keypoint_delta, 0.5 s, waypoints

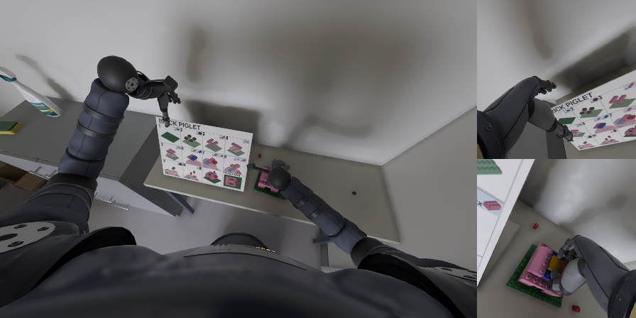R 155 663 319, 0 100 1, 37 -1 93, 16, tips 17 25 107, 17 67 108, 6 44 65, -10 42 58, -22 41 52. L -237 397 441, 0 100 0, -9 0 -100, 96, tips 15 12 123, 21 -106 124, 4 -106 125, -13 -107 122, -28 -104 102. Base. Camera 1508, 0 85 52, 100 0 0

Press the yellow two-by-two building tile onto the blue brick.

R500497500497501493503501508t499495500i499507500m500500504r500500502l500499503 L500500500 B500500500
